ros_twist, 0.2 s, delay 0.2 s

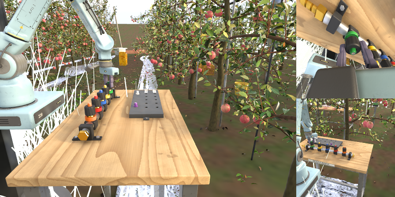R 438 143 939, 0 0 -100, 75 -66 0, 32. Camera 638 -800 1155, 1 95 -30, 100 -1 0

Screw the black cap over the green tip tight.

twist: {linear: {x: 0.038, y: 0.001, z: -0.001}, angular: {x: -0.02, y: -0.01, z: -2.20}}
gripper: {position: 0.022}
